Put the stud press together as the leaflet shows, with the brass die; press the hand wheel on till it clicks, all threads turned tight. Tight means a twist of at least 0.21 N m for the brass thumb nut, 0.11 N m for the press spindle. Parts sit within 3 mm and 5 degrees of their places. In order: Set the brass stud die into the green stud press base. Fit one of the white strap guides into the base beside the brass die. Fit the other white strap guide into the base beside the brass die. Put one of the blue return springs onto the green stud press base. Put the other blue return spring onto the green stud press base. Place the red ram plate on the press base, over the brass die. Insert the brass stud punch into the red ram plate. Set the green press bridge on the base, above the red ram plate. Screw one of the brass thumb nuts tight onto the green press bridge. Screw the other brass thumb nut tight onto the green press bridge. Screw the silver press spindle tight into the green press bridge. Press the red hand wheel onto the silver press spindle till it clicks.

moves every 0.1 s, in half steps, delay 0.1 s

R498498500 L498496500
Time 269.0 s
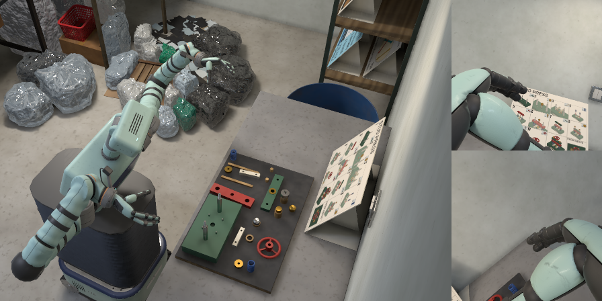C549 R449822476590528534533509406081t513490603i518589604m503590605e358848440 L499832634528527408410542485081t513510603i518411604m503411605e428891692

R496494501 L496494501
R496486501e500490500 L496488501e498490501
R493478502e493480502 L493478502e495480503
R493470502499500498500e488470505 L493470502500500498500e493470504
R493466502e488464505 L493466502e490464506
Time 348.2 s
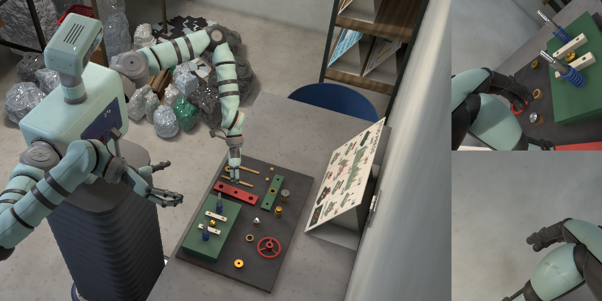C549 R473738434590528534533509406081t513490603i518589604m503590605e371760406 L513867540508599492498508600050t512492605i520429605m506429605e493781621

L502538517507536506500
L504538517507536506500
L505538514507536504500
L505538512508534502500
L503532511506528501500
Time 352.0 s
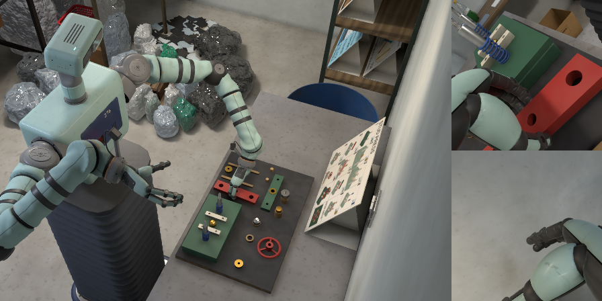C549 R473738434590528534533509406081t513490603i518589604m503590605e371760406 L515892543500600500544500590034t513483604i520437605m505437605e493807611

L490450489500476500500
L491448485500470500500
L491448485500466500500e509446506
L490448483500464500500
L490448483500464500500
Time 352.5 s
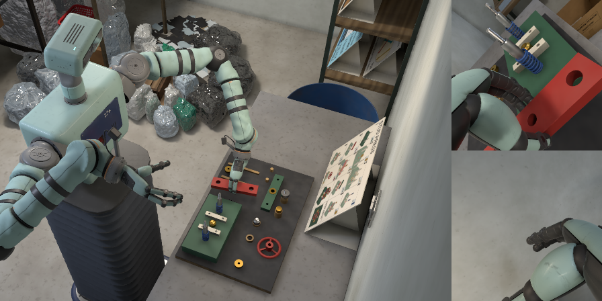C549 R472738434590528534533509406081t513490603i518589604m503590605e371760406 L513879540501600501519499598034t513484605i520437605m506437605e494794615

L490446483500466502500
L489448485500466502500
L489452487500468500500e510414461
L485454486500472502500e499450487
Re500500500 L483454484500470502500e492502525
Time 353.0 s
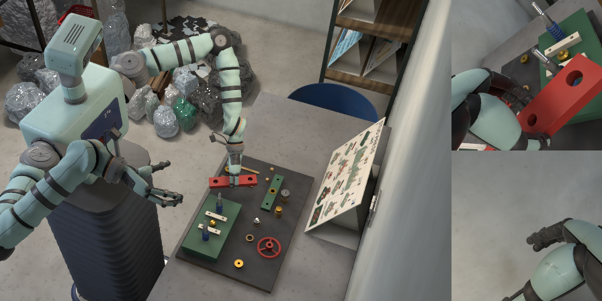C549 R472738434590528534533509406081t513490603i518589604m503590605e371760406 L511866536500600500487500599034t513484605i520437605m506437605e497773610

L486454482500464500500e489522536
Re500494500 L488454481500462500500
L485466476500464500500
L481476469500464500500
L480478462500464500500
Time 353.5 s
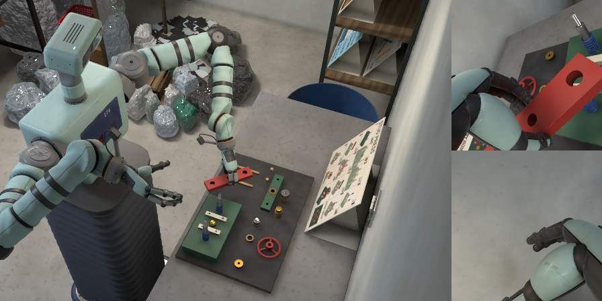C549 R472738434590528534533509406081t513490603i518589604m503590605e371760406 L506856529500600501452499588034t513484605i520437605m506437605e495777614

L477488457500464500500
L474492455498464500500
L472494454498464500500
L470496456500464500500
L472496456500464500500
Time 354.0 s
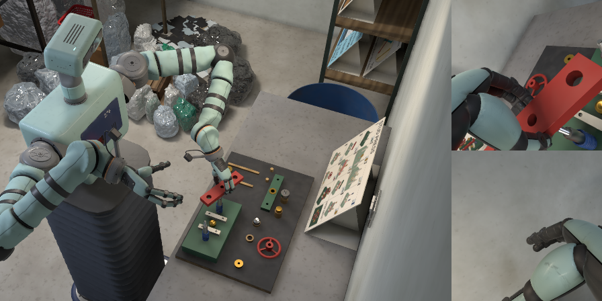C549 R472738434590528534533509406081t513490603i518589604m503590605e371759406 L501854517500600500427500569034t513484605i520437605m506437605e499783604

L474496455500464500500i498517496
L474498456500466500500
L475498461500468500500
L480506471500476498500
L487516485500486498500
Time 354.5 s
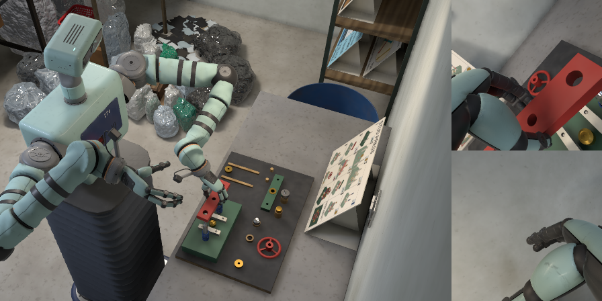C549 R472738434590528534533509406081t513490603i518589604m503590605e371759406 L494856505500600500409500541034t513484605i520437605m506437605e502788580

L493514496500494500500
L498504501
L499498504
hold
hold
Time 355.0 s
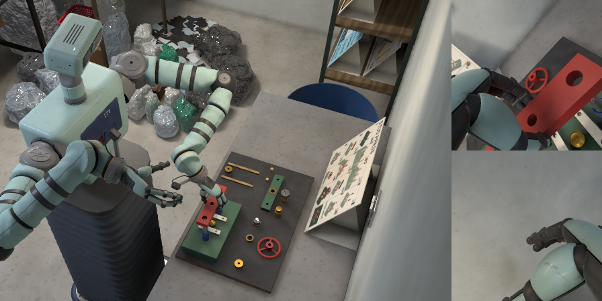C549 R472738434590528534533509406081t513490603i518589604m503590605e371759406 L493858504500600500408500538034t513484605i520437605m506437605e501790577

L499500504
L501506504500500498500
L501516504e499508496
L499528504e498514493
L499528504
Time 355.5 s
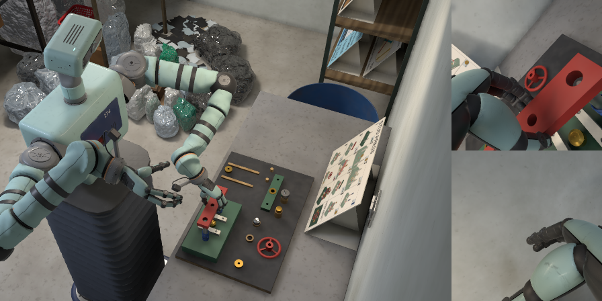C549 R472738434590528534533509406081t513490603i518589604m503590605e371760406 L494863504501600501408500538034t513484605i520437605m506437605e501793577

L499520504
L497514503
L498510501
L498512501
L499518504
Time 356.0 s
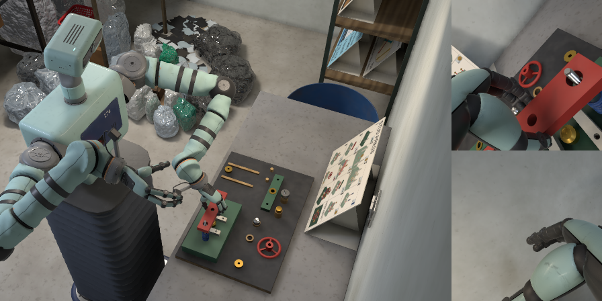C549 R472738434590528534533509406081t513490603i518589604m503590605e371759406 L494868504501600501408500538034t513484605i520437605m506437605e500797576

L499522504
L500520502
L498518501
L498512501
L499506504
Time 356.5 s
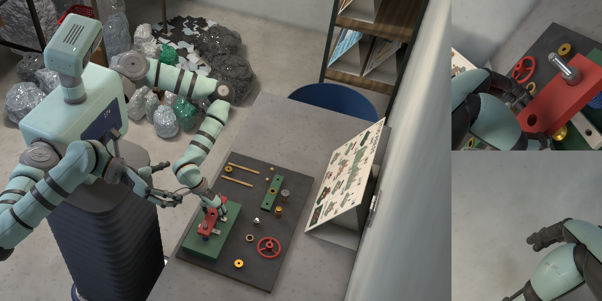C549 R472738434590528534533509406081t513490603i518589604m503590605e371760406 L494874504501600501408500538034t513484605i520437605m506437605e499801576

L499500504
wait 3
Lt503470489i499516496
Lt501485497i500508499m499508498
Lt500501500i499500500m500500501
Li499499500m500499500
Lt500501500i499498500m500498500
Lt500501500i500498500m500498500
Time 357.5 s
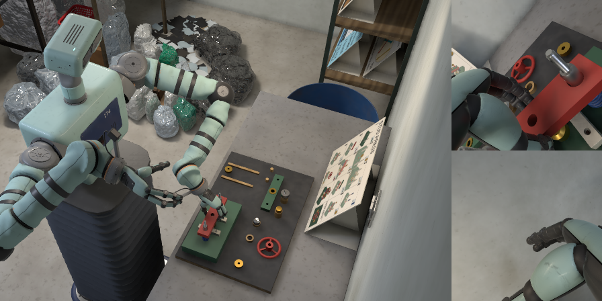C549 R472738434590528534533509406081t513490603i518589604m503590605e371760406 L494875504501600501408500538039t513486605i519435605m506435606e499801576

Lt500502500i500497500m500497500
Lt500509500i500492500m500493500
L500498502t500507500i500494500m500494500
Lt500504500i500497500m500497500
hold
L500486502
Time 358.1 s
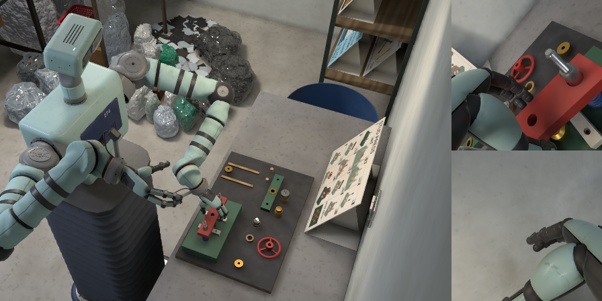C549 R472738434590528534533509406081t513490603i518589604m503590605e371760406 L494875504501600501408500538052t513493605i520429606m506429606e499801576

L500468502t500499500
L518464502
L545472503495500503500
L569480503493500504500e507474531
L586484502491500504500e505478530
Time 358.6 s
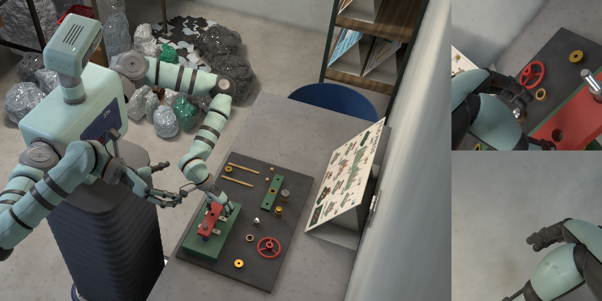C549 R472738434590528534533509406081t513490603i518589604m503590605e371760406 L503868504499600498408500538051t513492605i520429606m506429606e501795581

L595488507489500503500e503486532
L596492513489500503500e502488535
L591498522487500503500
L589504532486500505500
L586512544488500505500
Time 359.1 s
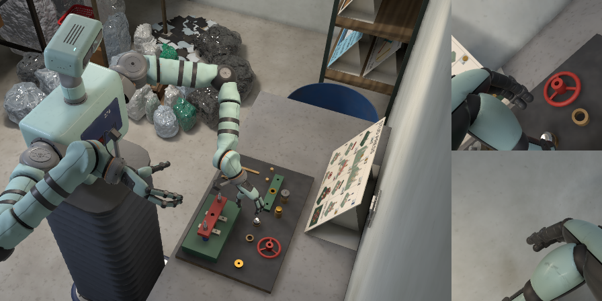C549 R472738434590528534533509406081t513490603i518589604m503590605e371760406 L529868508494599488408499538050t513492605i520429606m506429606e501793590

L580520552489500503500
L573524557489500503500
L568526558489498503500e495508519
L558522549489498502500e498504508
L544516540494500501500e500504502
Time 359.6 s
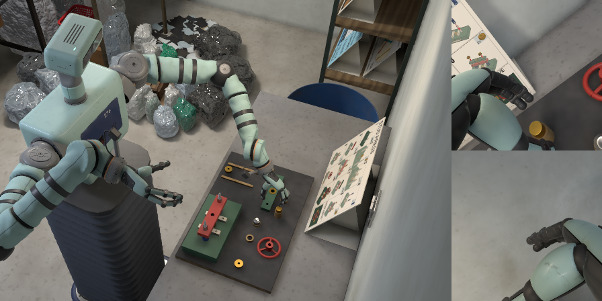C549 R472738434590528534533509406081t513490603i518589604m503590605e371759406 L549874521490597478408499538050t513492605i520429606m506429606e500795596

L525508525496500501500
L508500510
hold
hold
hold
hold
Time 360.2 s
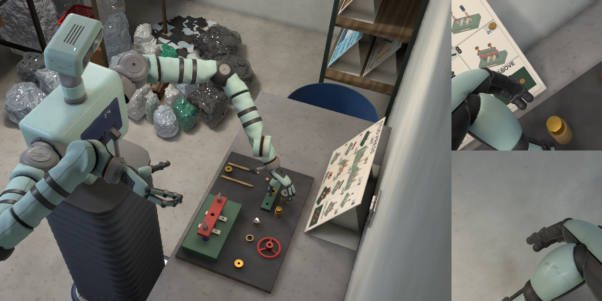C549 R472738434590528534533509406081t513490603i518589604m503590605e371760406 L552876524490597476408500538050t513492605i520429606m506429606e500795597

Le497516503
L498498500e491538512
Le483552520
Le481558518
Le478558513
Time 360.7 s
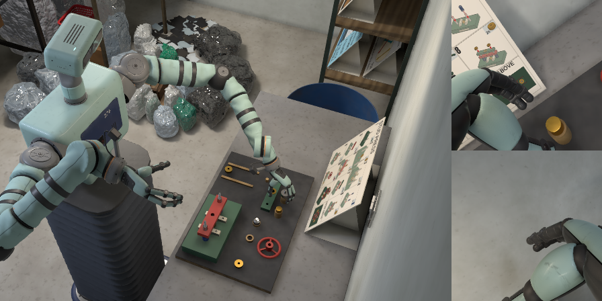C549 R472738434590528534533509406081t513490603i518589604m503590605e371760406 L552876524490597477408499538050t513492605i520429606m506429606e497805601

Le476562506
Le473562502
Le472564495
Le469564490
Le467562484
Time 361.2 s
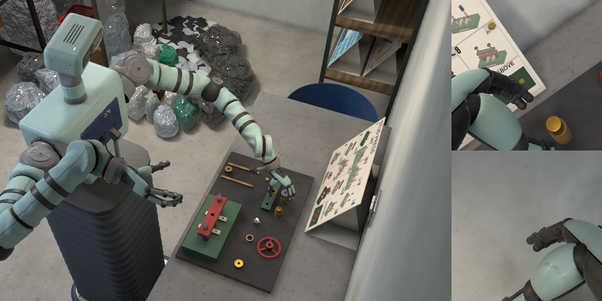C549 R472738434590528534533509406081t513490603i518589604m503590605e371760406 L552876524489597476408499538050t513492605i520429606m506429606e489822601

L500496502e465560475
Le468552472
hold
L498498501
hold
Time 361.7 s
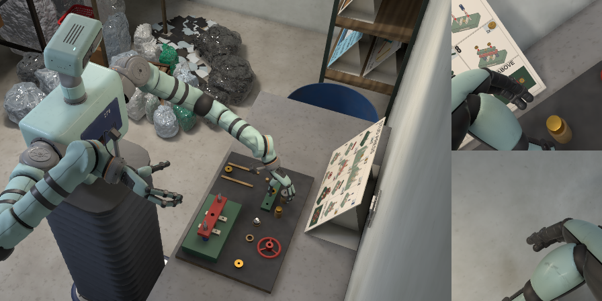C549 R472738434590528534533509406081t513490603i518589604m503590605e371760406 L552876524490597476408499538050t513492605i520429606m506429606e483832597

hold
Lm499500499
Lt500502500i500498500m499504498
Lt500508500i498492500m498516491
Lt500514500i495486500m499531474
Lt500516499i495485499m500529466
Lt500512498i495490498m501517468
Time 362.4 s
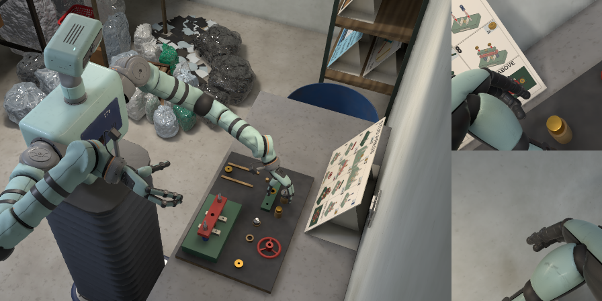C549 R472738434590528534533509406081t513490603i518589604m503590605e371760406 L552876524490597476408500538055t513505605i516415605m504458582e483832597

hold
hold
Lm500500497
L498498500t500493501i500503501m500500498
L500506498t500488501i500508501
L501512494t500486501i500512501
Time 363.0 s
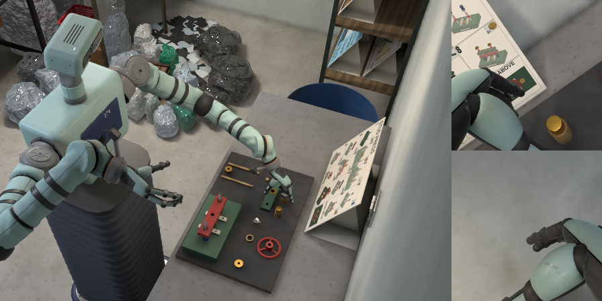C549 R472738434590528534533509406081t513490603i518589604m503590605e371760406 L552876524490597476408500538056t513507604i513414605m505463563e483832596

L502514492t500488500i500511500
L499516494t500488500
L499518494500500498500t500487500i500507499
L499518494t500494500i500511500
L499520496t500496500
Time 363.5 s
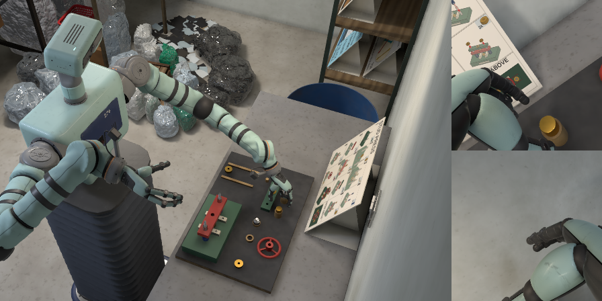C549 R472738434590528534533509406081t513490603i518589604m503590605e371760406 L553882522490597477408500538029t513488605i513429605m505463562e483833593

L497522495t500498500i500505500
L497522497i500502500
L499518498t500498499i500505499
L498508500t501490499i501512498m500500498
Lt500498500i500503500m500501500
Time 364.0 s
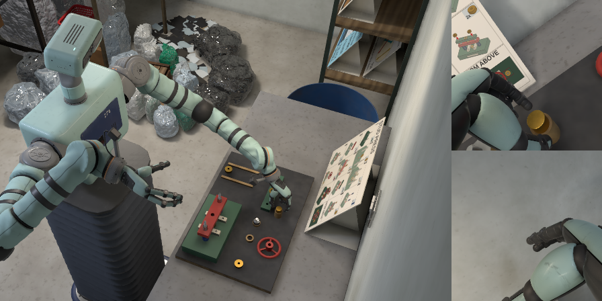C549 R472738434590528534533509406081t513490603i518589604m503590605e371760406 L553888520490597477408500538021t513484604i513439605m505463562e482834590

L498498501t500501501i500497501m500500501
Lm500500501
Lt500498500i500502500
Lt500494500i499506500
Lt500493500
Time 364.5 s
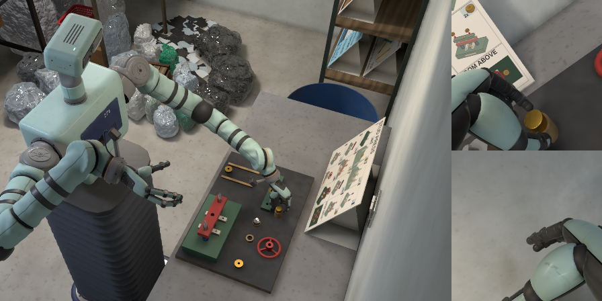C549 R472738434590528534533509406081t513490603i518589604m503590605e371760406 L553888520490597477408500538017t513482605i513440606m505463562e482835590

Lt500494500i500506500
Lt500495500i501507500
Lt500499499i500503499
Lt500494498i501507498m500500499
Lt501488496i502512495m500500497
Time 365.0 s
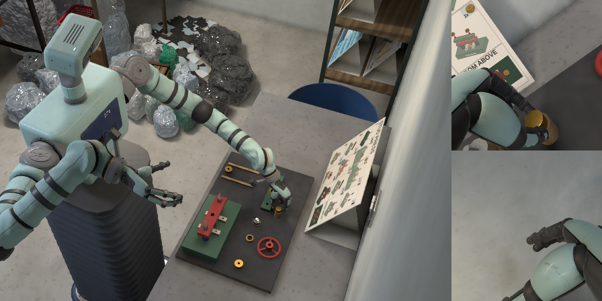C549 R472738434590528534533509406081t513490603i518589604m503590605e371760406 L553888520490597477408500538010t513477605i513446606m505463562e482835590

L498494501t501484495i502515495
L498476501m500500497
L498458501m500500497
L490450500
L478446497m500500497
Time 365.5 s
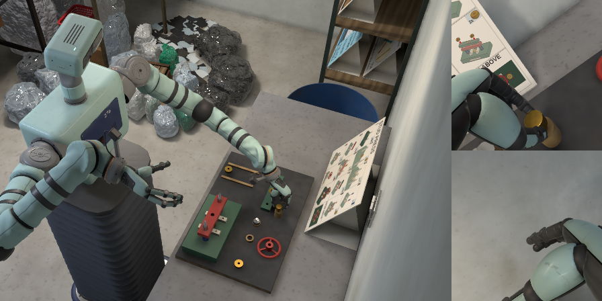C549 R472738434590528534533509406081t513490603i518589604m503590605e371760406 L553884520490597477408500538008t513476604i513447605m505463559e483834591

L455442489
L436440482
L428438482t502486496m500500498
L422438481
L419442478
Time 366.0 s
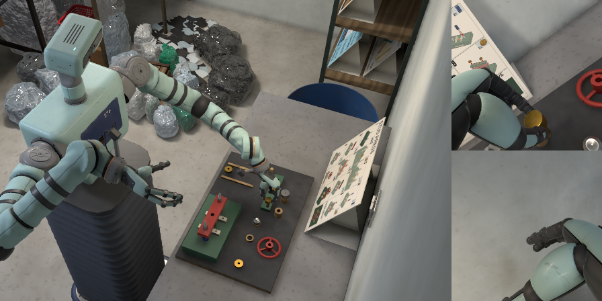C549 R472738434590528534533509406081t513490603i518589604m503590605e371760406 L538867517491597476407501538008t512476604i513447605m505463555e480835599

L415448475m500499498
L411462476
L405476475
L403490474
L403500474
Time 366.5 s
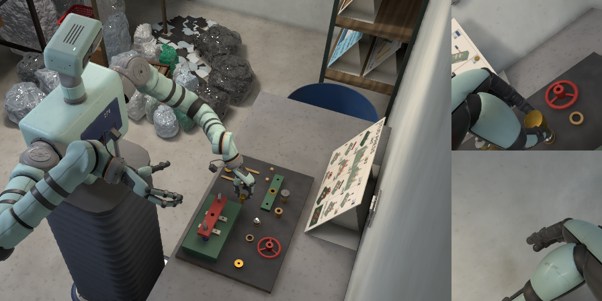C549 R472738434590528534533509406081t513490603i518589604m503590605e371760406 L517857511491597476407501538009t512476604i513447605m505462553e477839598

L407506475
L416510480
L446518487
L473524493
L490516500
